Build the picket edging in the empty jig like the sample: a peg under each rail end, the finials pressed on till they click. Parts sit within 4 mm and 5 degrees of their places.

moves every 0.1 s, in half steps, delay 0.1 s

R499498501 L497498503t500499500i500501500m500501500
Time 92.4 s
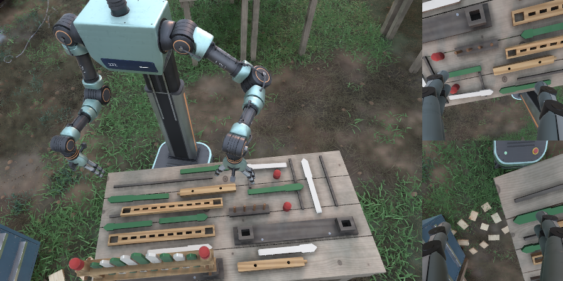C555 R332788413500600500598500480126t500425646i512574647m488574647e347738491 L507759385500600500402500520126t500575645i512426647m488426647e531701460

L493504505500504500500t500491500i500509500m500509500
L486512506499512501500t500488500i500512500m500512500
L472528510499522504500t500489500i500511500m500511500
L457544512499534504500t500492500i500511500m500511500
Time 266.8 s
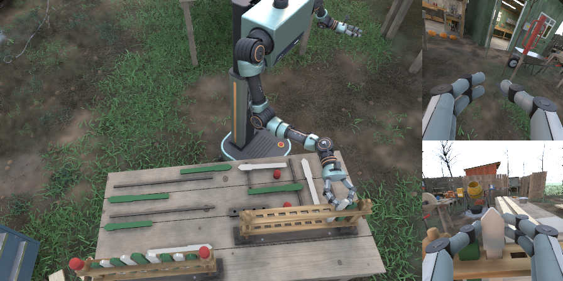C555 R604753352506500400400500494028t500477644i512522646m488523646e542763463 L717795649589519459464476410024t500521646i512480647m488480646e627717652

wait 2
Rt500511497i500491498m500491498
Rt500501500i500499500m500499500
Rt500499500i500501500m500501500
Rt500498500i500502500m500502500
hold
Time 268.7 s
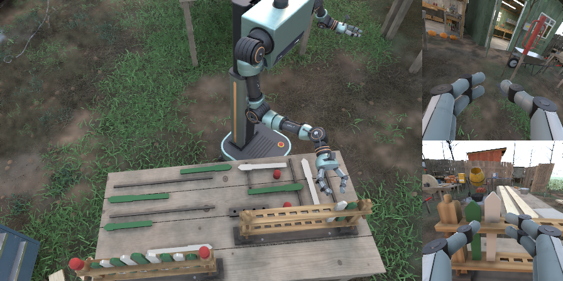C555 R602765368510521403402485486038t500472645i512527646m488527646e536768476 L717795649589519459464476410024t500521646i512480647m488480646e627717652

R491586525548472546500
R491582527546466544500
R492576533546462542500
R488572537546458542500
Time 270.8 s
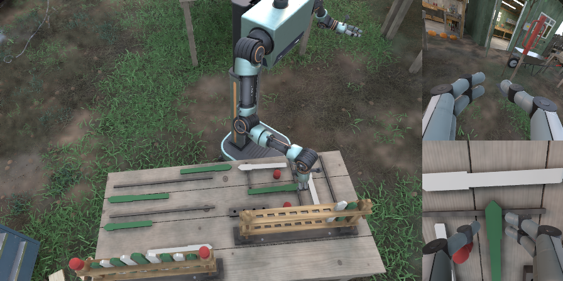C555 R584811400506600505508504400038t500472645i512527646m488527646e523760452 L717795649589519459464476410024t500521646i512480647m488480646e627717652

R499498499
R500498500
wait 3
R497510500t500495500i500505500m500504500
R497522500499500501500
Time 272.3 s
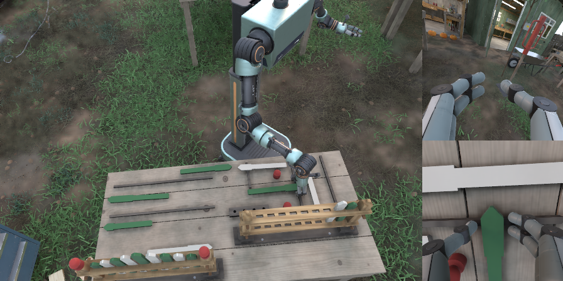C555 R584823401505600504508503400047t500468645i512532646m488532647e526761455 L717795649589519459464476410024t500521646i512480647m488480646e627717652

Rt500499501
Ri500499500
Rt500503501i500496500m500496500
Rt500511500i500488500m500488500
Rt500512500m500488500
Rt500506499i500497500m500497500
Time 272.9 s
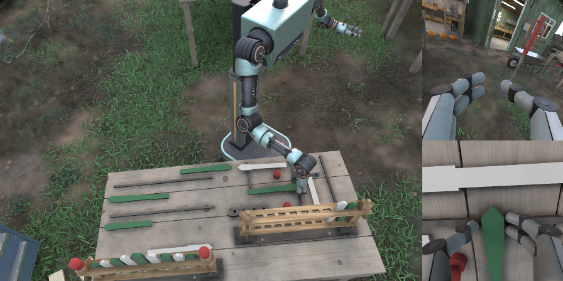C555 R584823401505600504508504400037t500472646i512525646m488525647e526761455 L717795649589519459464476410024t500521646i512480647m488480646e627717652

Rt500515495i500491497m500491497
Rt500523491i500485495m500485494
Rt500523491i500483494m500483494
R496496499t500522491i500483494m500482494
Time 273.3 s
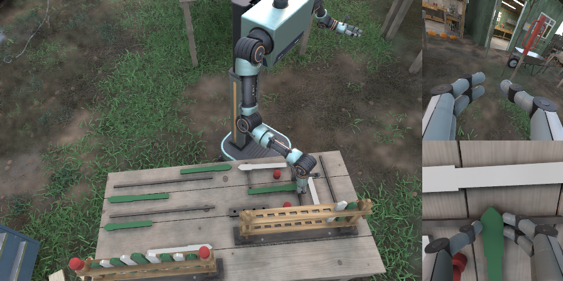C555 R584823401505600504508504400028t500477645i512522646m488522646e526761455 L717795649589519459464476410024t500521646i512480647m488480646e627717652

R497488500
R499476499
R499464499497502500500t500522492
R501446493493506499500
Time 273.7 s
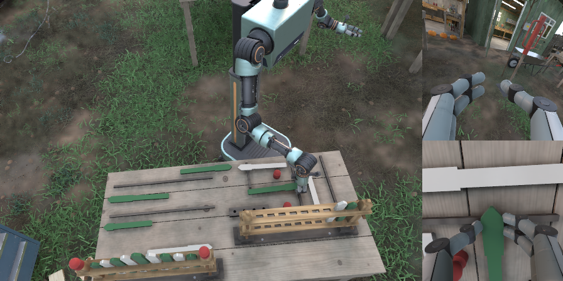C555 R584820400504600503507503400028t500477644i512522646m488522646e525761455 L717795649589519459464476410024t500521646i512480647m488480646e627717652

R505428486486510498500
R513410471474520496500
R519394461460532491500
R520388454452542484500
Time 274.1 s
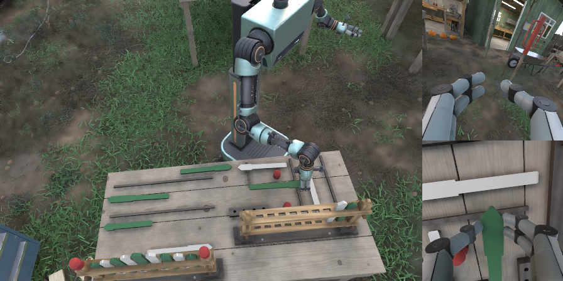C555 R587801394507598484493484402028t500477645i512522646m488522646e523761454 L717795649589519459464476410024t500521646i512480647m488480646e627717652

R520386451451548477500
R519384450452548473500
R517382451452548467500
R515382454453546463500
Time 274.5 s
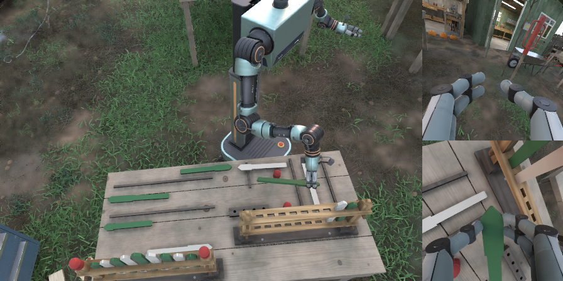C555 R591777383513584448456458421028t500477645i512522646m488522646e525761455 L717795649589519459464476410024t500521646i512480647m488480646e627717652

R512380457454542461500
R505380462458538460500
R502380464458536457500
R500378467458532454500
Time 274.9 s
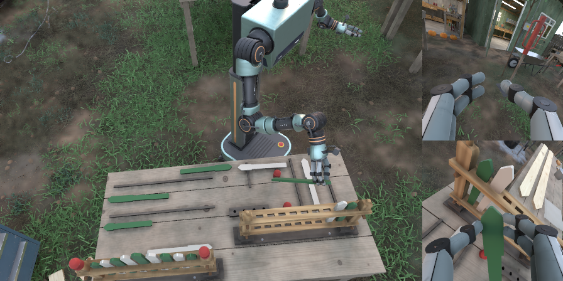C555 R593751374515559421424456453028t500477645i512522646m488522646e530762456 L717795649589519459464476410024t500521646i512480647m488480646e627717652

R497378473460528455500
R495372476460524455500
R493378481461522457500
R494380483461518457500
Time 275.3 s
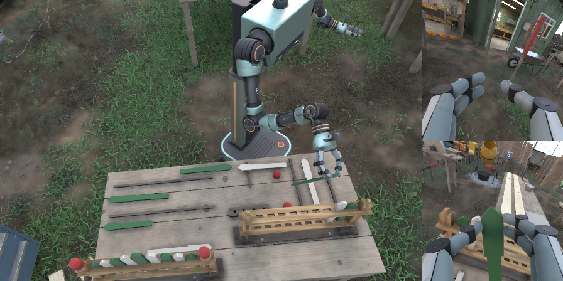C555 R593724369513529405406475479028t500477645i512522646m488522646e536761455 L717795649589519459464476410024t500521646i512480647m488480646e627717652

R494392486465512461500
R494408486470508468500
R495428485475506474500
R496456483484504482500
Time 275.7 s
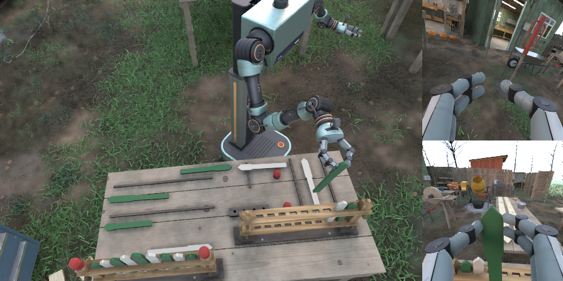C555 R592704366510505401401495490028t500477645i512522646m488522646e540759453 L717795649589519459464476410024t500521646i512480647m488480646e627717652

R498478482490502491500
R498492487494500495500
hold
hold
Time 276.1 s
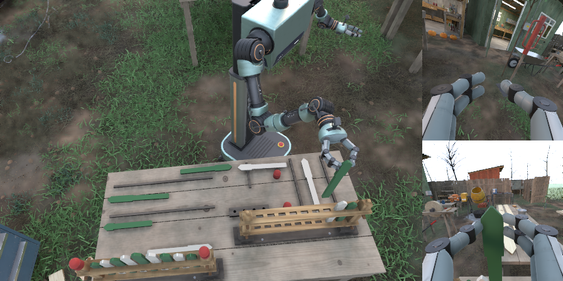C555 R593701363510499400400499490028t500477645i512522646m488522646e539758451 L717795649589519459464476410024t500521646i512480647m488480646e627717652

hold
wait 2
R494498500
hold
hold
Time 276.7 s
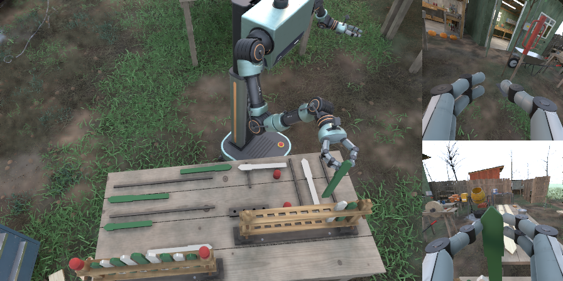C555 R592701363510499400400499490028t500477645i512522646m488522646e539758451 L717795649589519459464476410024t500521646i512480647m488480646e627717652

hold
R497502489
R497504473500502500500
R498506458501502499500
R498508452501502499500
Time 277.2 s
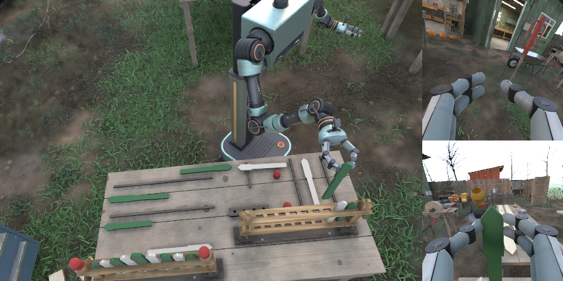C555 R593702360509499400400499491028t500477645i512522646m488522646e538756448 L717795649589519459464476410024t500521646i512480647m488480646e627717652

R499512456501502499500
R498518469
R498520485
R497522497
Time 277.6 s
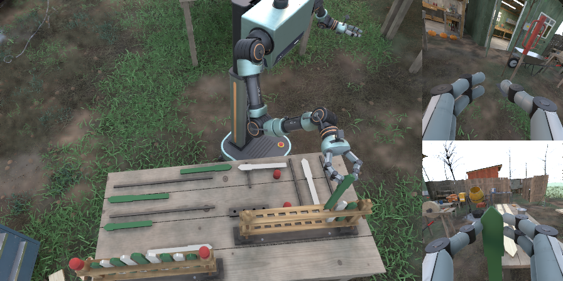C555 R593706352508500400400500492028t500477645i512522646m488522646e536755445 L717795649589519459464476410024t500521646i512480647m488480646e627717652

R497528500
R497538500
R497558500
R497578500
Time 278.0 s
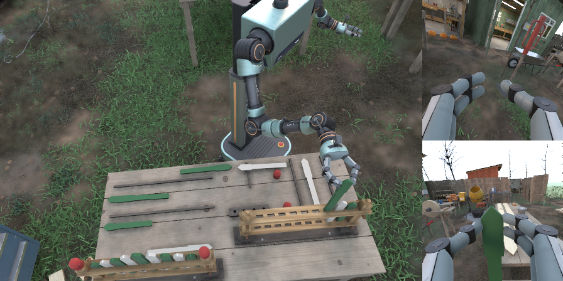C555 R593713352508500400400500492028t500477645i512522646m488522646e534757449 L717795649589519459464476410024t500521646i512480647m488480646e627717652

R497590500
R496594502
R496586502
R497570500
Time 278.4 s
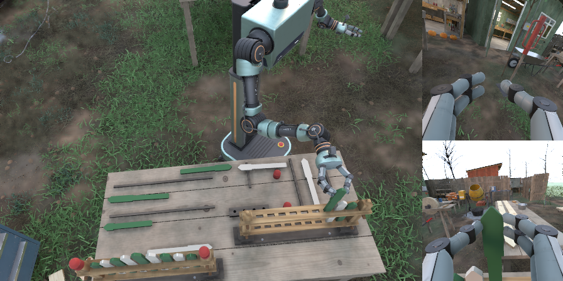C555 R593731352508500400400500492028t500477645i512522646m488522646e530762456 L717795649589519459464476410024t500521646i512480647m488480646e627717652

R497550500
R497534500
R497524500
R497526500
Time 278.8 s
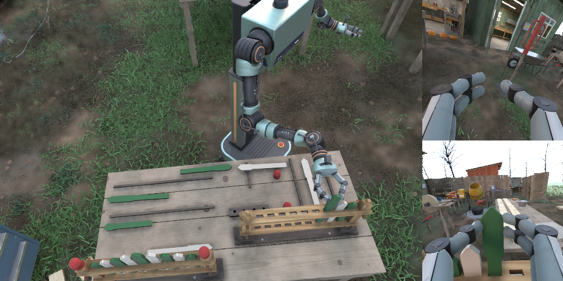C555 R593741352508500400400500492028t500477645i512522646m488522646e529763459 L717795649589519459464476410024t500521646i512480647m488480646e627717652

R497532500
R496538499
R496532499
R497518500
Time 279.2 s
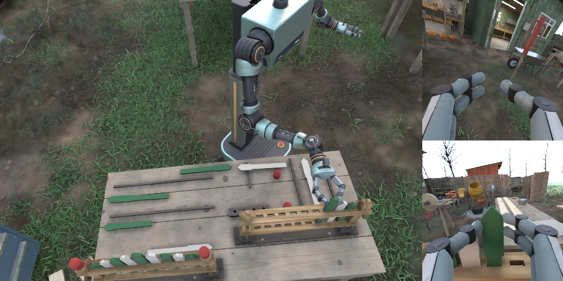C555 R593749352508500400400500492028t500477645i512522646m488522646e529764461 L717795649589519459464476410024t500521646i512480647m488480646e627717652

R497506500
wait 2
Rt500511496i500491497m500491497
Rt500501500i500499500m500499500
Rt500499500i500501500m500501500
Rt500498500i500503500m500503500
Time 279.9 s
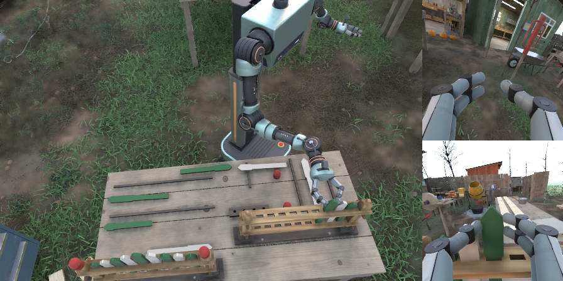C555 R593750352508500400400500492031t500475645i512523646m488523646e529764461 L717795649589519459464476410024t500521646i512480647m488480646e627717652

hold
hold
R497498503
R496498510
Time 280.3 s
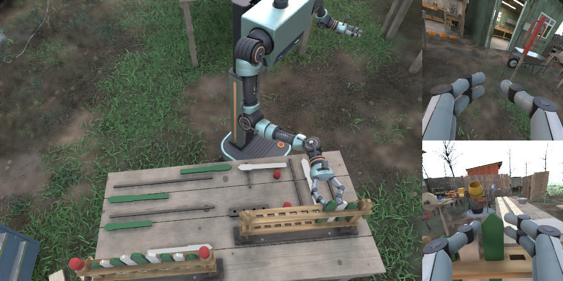C555 R593750352508500400400500492034t500474645i512525646m488525646e529764461 L717795649589519459464476410024t500521646i512480647m488480646e627717652

R494498519
R494496527t500499500m500501500
R495498538501500501500i500501500
R495500547502500504500t500498500m500501500
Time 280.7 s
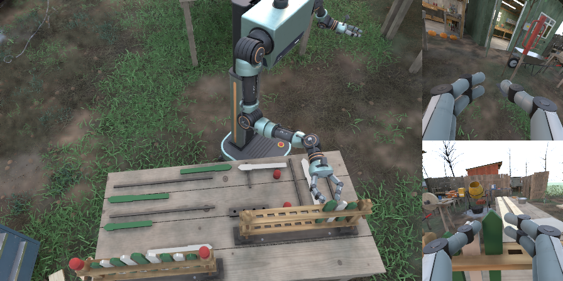C555 R592750357508500400400500492035t500473645i512526646m488526646e528766466 L717795649589519459464476410024t500521646i512480647m488480646e627717652

R501518550508496518500
R508546545517490537500
R515566538525484553500
R517576535529478561500
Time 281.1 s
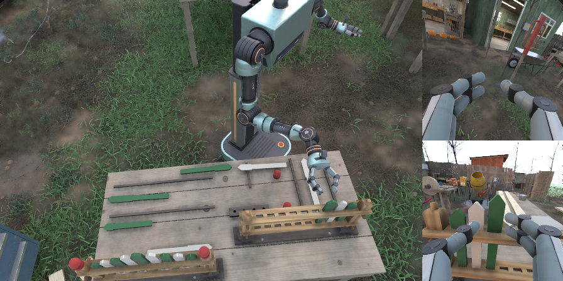C555 R594759367513514402404477484037t500472645i512526646m488526646e527768474 L717795649589519459464476410024t500521646i512480647m488480646e627717652

R519572533526476561500
R516572536524472563500
R516568539523468564500
R515564540523464561500
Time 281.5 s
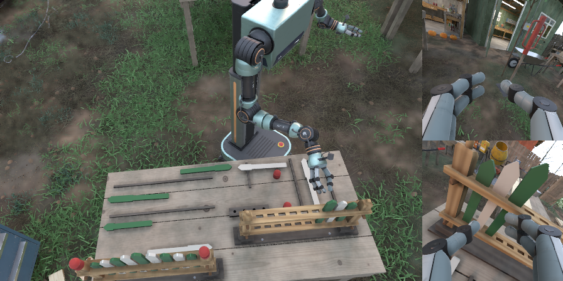C555 R599774375519539410428444460038t500472645i512526646m488526646e528768477 L717795649589519459464476410024t500521646i512480647m488480646e627717652

R515560543521462560500
R515556546520458558500
R514552547520456556500
R512550552520452556500
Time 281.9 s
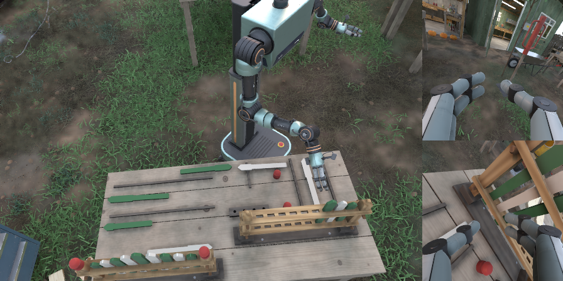C555 R603787385523560423470429436038t500472645i512526646m488526646e530769480 L717795649589519459464476410024t500521646i512480647m488480646e627717652

R511546553520448553500
R508542556519446550500
R506538556518446546500
R506536559518442543500
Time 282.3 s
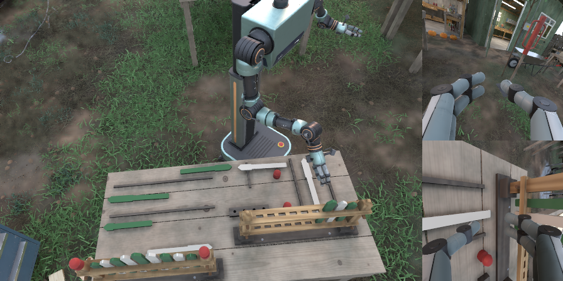C555 R605797397523578442523438425038t500472645i512526646m488526646e533769482 L717795649589519459464476410024t500521646i512480647m488480646e627717652

R503532559519442539500
R500528559520440537500
R497526560519438536500
R494522560519436533500
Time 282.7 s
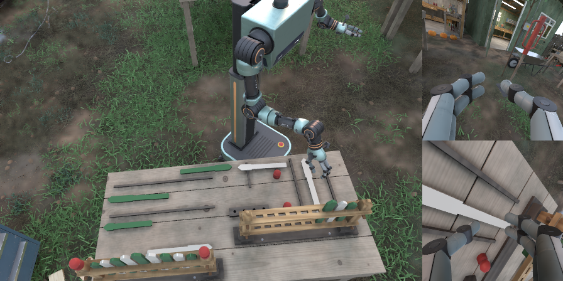C555 R606804411520591463567460438038t500472645i512526646m488526646e535769483 L717795649589519459464476410024t500521646i512480647m488480646e627717652

R492520563520434532500
R487518562521436530500
R485516559523438526500
R482514556522440523500
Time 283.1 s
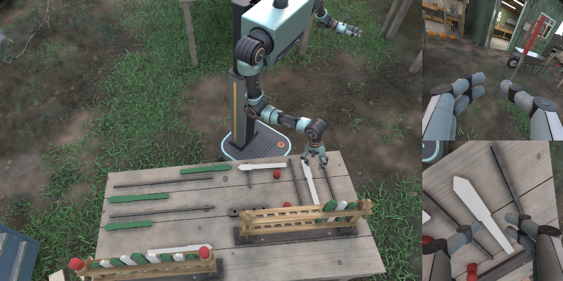C555 R603808424512598485595484473038t500472645i512526646m488526646e538768484 L717795649589519459464476410024t500521646i512480647m488480646e627717652

R482514546519450520500
R482514538518460516500
R484516526513470512500
R487518515509480508500
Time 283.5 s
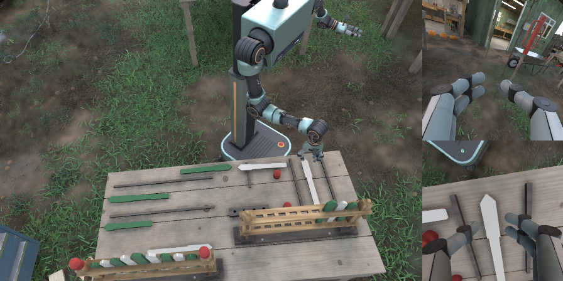C555 R600811433502600500600498503038t500472645i512526646m488526646e540768484 L717795649589519459464476410024t500521646i512480647m488480646e627717652

R492514506504490504500
R496508502
hold
hold
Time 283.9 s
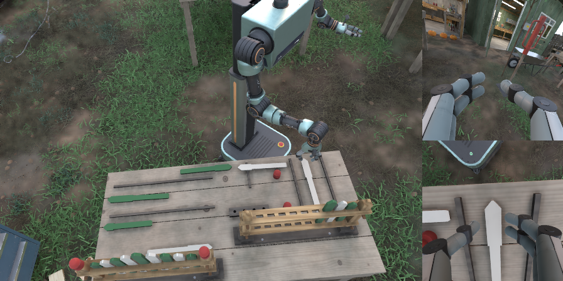C555 R599814434500600502600500507038t500472645i512526646m488526646e540768484 L717795649589519459464476410024t500521646i512480647m488480646e627717652

hold
hold
R499498499
hold
R500498500
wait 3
R499508499t500496500i500505500m500505500
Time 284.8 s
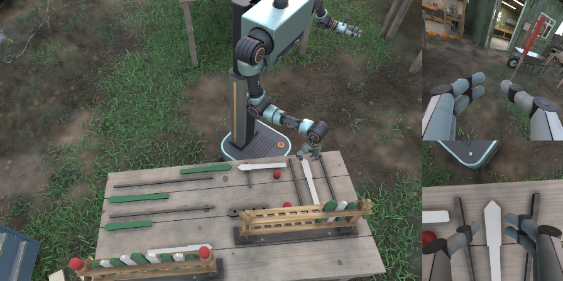C555 R600813434500600502600500507038t500472645i512526646m488526646e540768484 L717795649589519459464476410024t500521646i512480647m488480646e627717652

R499522499
R496538499497500500500
R497546500
R497542500
